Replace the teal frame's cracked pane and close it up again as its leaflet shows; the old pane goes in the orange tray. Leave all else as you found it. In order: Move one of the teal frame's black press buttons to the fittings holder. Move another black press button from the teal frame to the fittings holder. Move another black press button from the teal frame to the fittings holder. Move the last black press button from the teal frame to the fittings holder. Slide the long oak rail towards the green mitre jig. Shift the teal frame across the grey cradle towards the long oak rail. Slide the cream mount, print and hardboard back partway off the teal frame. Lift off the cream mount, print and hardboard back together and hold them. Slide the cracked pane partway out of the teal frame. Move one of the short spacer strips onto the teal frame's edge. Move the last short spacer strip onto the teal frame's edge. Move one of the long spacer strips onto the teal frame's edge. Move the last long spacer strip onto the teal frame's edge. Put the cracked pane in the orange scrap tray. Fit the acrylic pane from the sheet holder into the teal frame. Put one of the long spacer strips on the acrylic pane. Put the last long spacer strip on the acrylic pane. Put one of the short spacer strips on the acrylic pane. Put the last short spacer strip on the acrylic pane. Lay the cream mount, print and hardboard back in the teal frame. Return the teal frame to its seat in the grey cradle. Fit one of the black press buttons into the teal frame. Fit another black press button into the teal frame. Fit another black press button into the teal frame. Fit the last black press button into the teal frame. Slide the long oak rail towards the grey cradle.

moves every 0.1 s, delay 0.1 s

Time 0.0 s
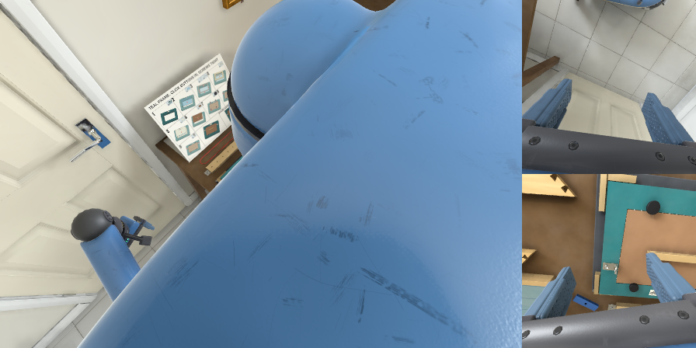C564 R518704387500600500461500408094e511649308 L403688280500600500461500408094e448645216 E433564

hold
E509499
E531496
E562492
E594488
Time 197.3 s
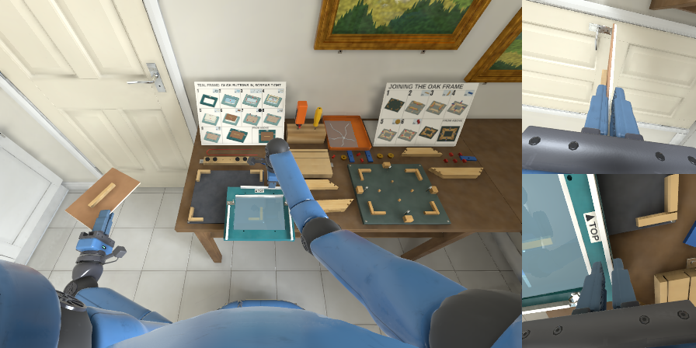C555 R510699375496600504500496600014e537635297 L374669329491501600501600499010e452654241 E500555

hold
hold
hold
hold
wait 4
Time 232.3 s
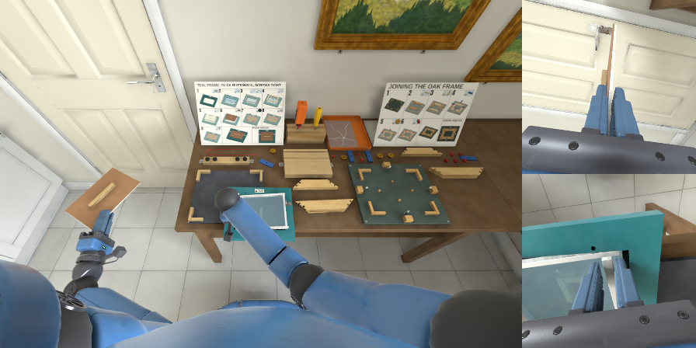C555 R479708336508599510401509495020e529646271 L374669329491501600501600499010e452654241 E500555

hold
hold
R500499500500500500480
hold
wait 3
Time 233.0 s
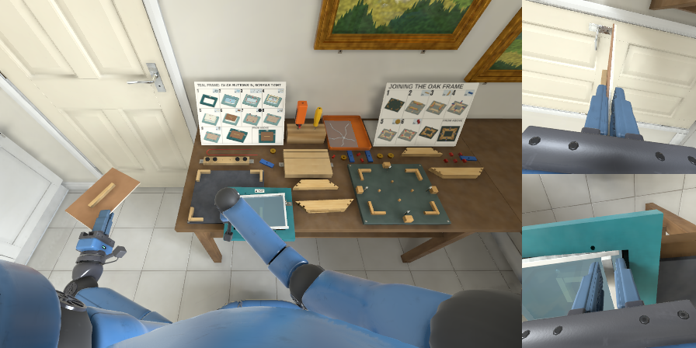C555 R479708336508599510401509495013e529646271 L374669329491501600501600499010e452654241 E500555

hold
hold
hold
R500498500
R500494499
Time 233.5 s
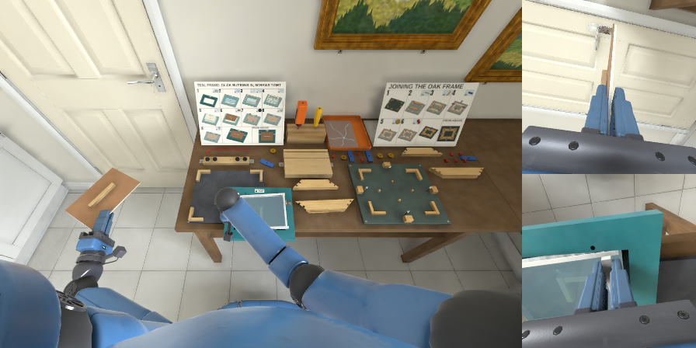C555 R479707336508599510401509495011e529646271 L374669329491501600501600499010e452654241 E500555

R499489499
R499486498
R498483496500500502500
R496481492501501507500
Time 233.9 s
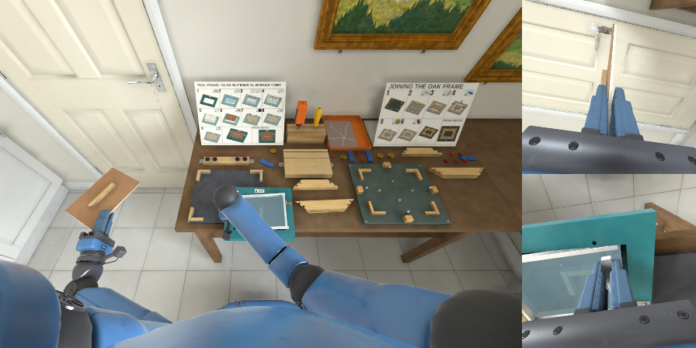C555 R479702335508599510400508495011e529646271 L374669329491501600501600499010e452654241 E500555

R493482490502502514500
R491487489504504524500
R490490489505505531500
R489490488505505532500
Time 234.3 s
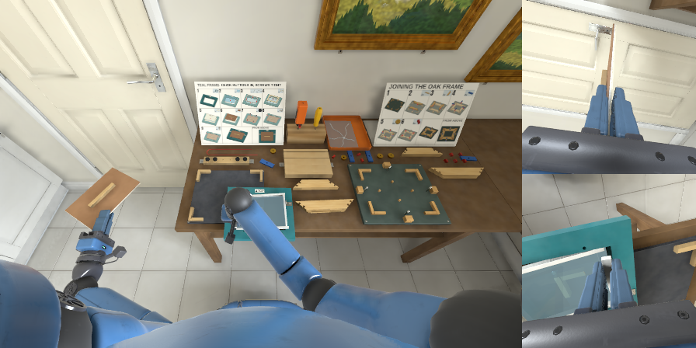C555 R475695330475595516403475500011e540651260 L374669329491501600501600499010e452654241 E500555

R489491488505504533500
R489493488505504533500
R489495488505505532500
R491498489505505530500
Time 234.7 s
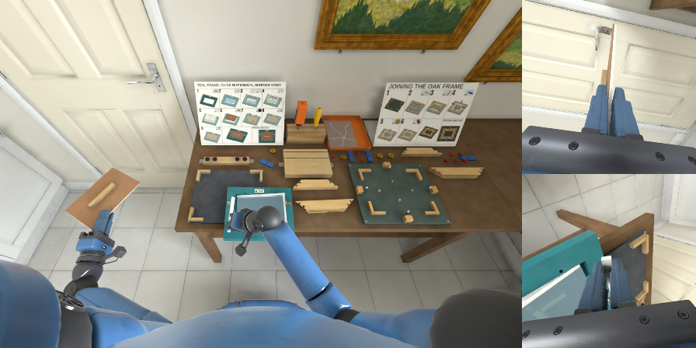C555 R470692325435571525427432502011e554654244 L374669329491501600501600499010e452654241 E500555

R493502490504504528500
R494505490504504526500
R496507491504504524500
R497507493503504521500
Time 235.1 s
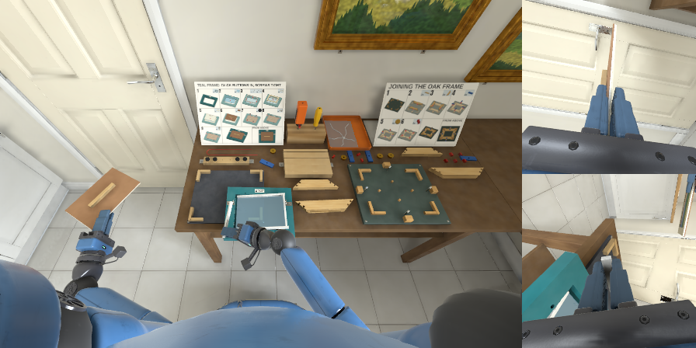C555 R467693320414539533459409501011e559653235 L374669329491501600501600499010e452654241 E500555

R497506494503503518500
R497506493503503517500
R498506493503503517500
R498505494503502517500
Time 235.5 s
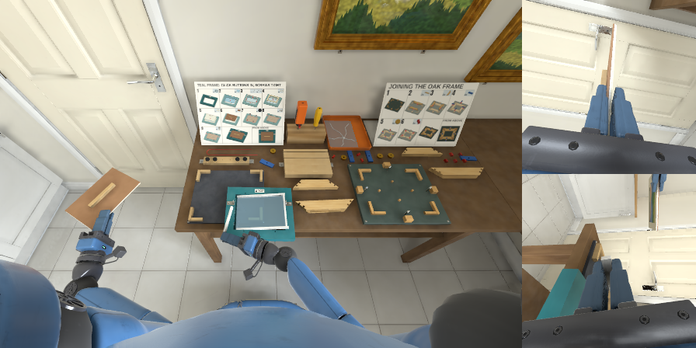C555 R466696317409513538485401499011e560653235 L374669329491501600501600499010e452654241 E500555

R498505495503502518500
R499510497502503514500
R500516499
R499513500
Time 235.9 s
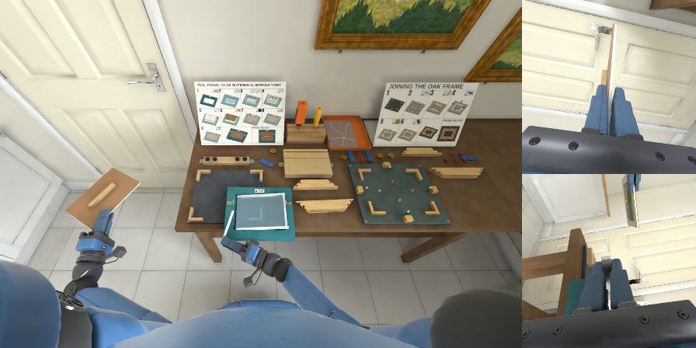C555 R465701316409495541504400496011e556654241 L374669329491501600501600499010e452654241 E500555

R499506500
hold
hold
hold
hold
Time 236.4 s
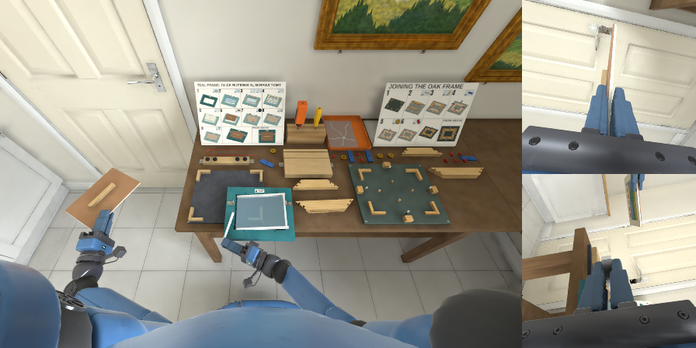C555 R465703316409495541504400496011e555654243 L374669329491501600501600499010e452654241 E500555

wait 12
R500504499501498500500
R499508499501496500500
R499507500
R500505500
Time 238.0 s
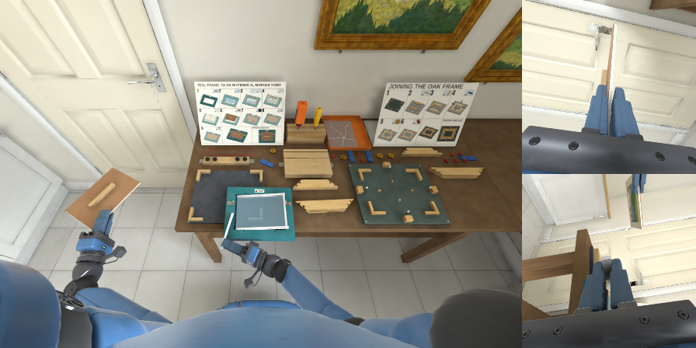C555 R465705316408494538504400495011e553654246 L374669329491501600501600499010e452654241 E500555

hold
R500500500
hold
hold
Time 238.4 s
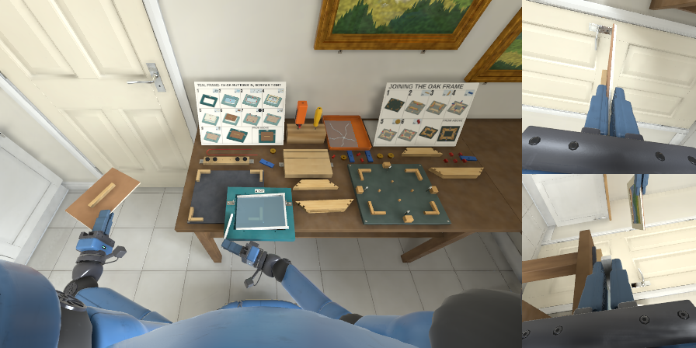C555 R465706316408495538504400495011e552654246 L374669329491501600501600499010e452654241 E500555

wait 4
R500500500500500500511
hold
hold
hold
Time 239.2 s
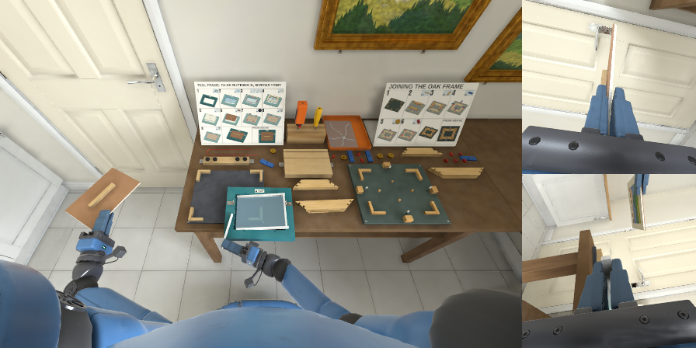C555 R465706316408495538504400495022e552654246 L374669329491501600501600499010e452654241 E500555

hold
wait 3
R504500498
R510501494
R512500493499499497500
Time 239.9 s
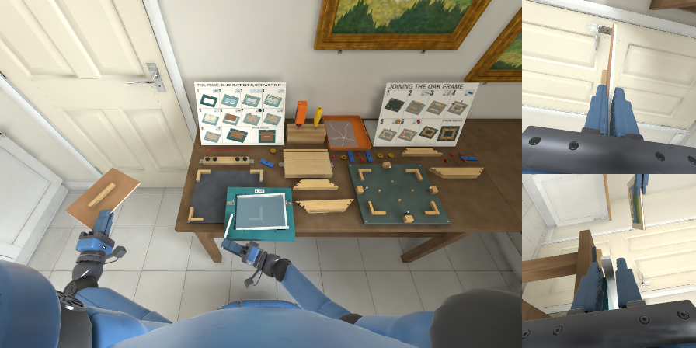C555 R466706315408495538504400496022e553654244 L374669329491501600501600499010e452654241 E500555

R510497494498498492500
R507495497497498487500
R504493499497498484500
R502492501497498482500
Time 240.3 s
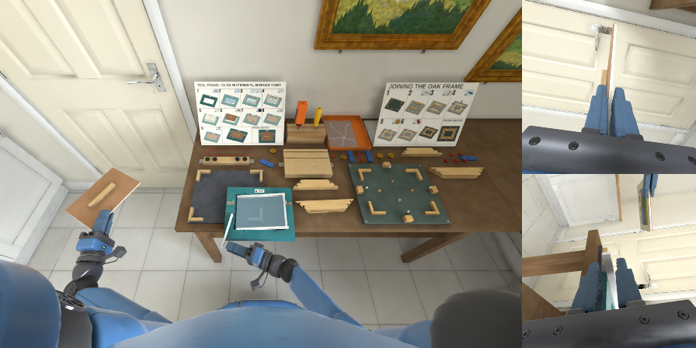C555 R470705313407507536492400498022e558654237 L374669329491501600501600499010e452654241 E500555

R502492502497498481500
R502492502496497481500
R503492501496497481500
R503493502496497480500
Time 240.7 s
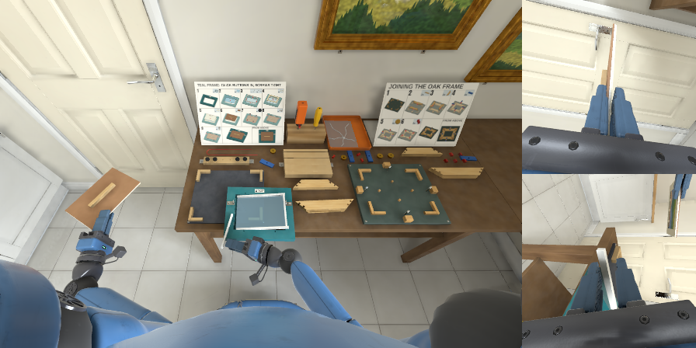C555 R471701314413538530461408503022e562653231 L374669329491501600501600499010e452654241 E500555

R504493505496497477500
R505494507495497474500
R506496511494497471500
R508498515494496469500
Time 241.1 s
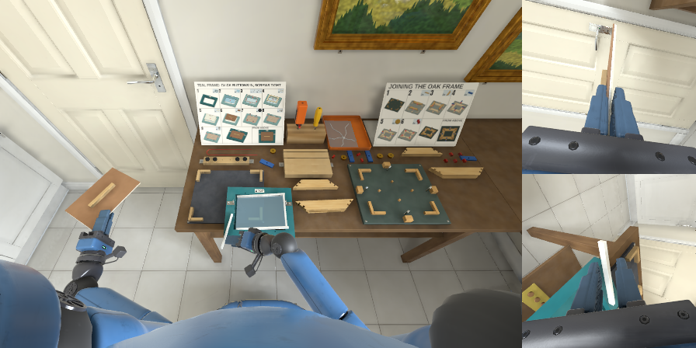C555 R472698316431569523431428505022e557654239 L374669329491501600501600499010e452654241 E500555

R509502520494496469500
R508505523494496469500
R508506525494495468500
R509506525493495469500
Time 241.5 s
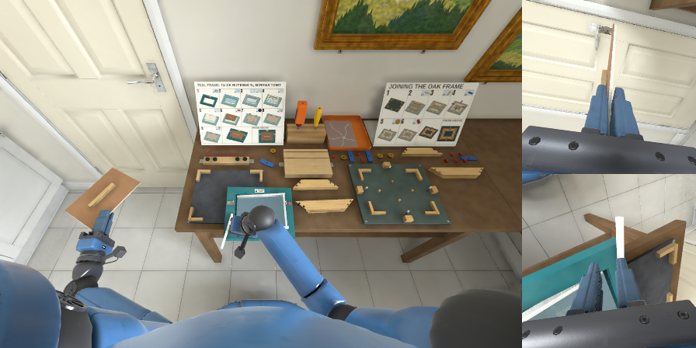C555 R476699325469594514405468505022e542652258 L374669329491501600501600499010e452654241 E500555

R509505525494496470500
R508503523495496472500
R505500514496497483500
R502499504499499494500
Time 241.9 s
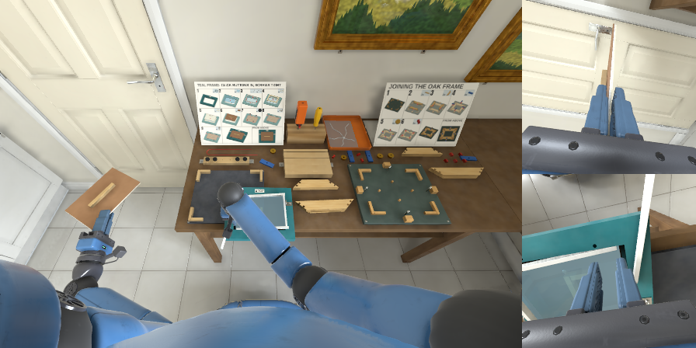C555 R480701336510599505401510500022e527644274 L374669329490501600501600499010e452654240 E500555

R501500499500500499500
hold
hold
hold
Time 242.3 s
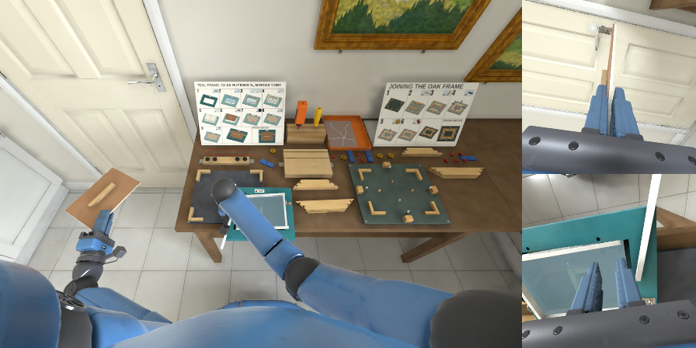C555 R480701336513599504401513500022e526644275 L374669329491501600501600499010e452654241 E500555

hold
hold
hold
hold
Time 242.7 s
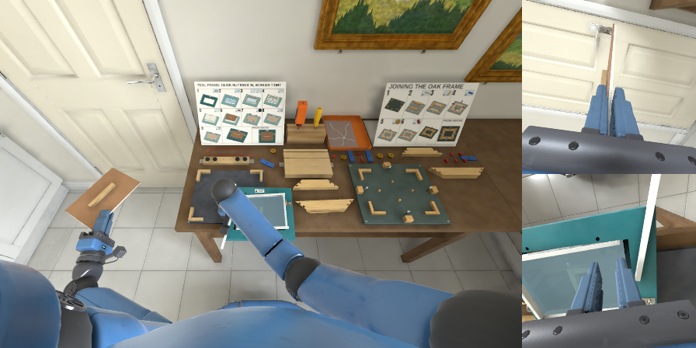C555 R480701336513599504401513500022e526644274 L374669329491501600501600499010e452654241 E500555

hold
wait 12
R500499500500500500478
hold
hold
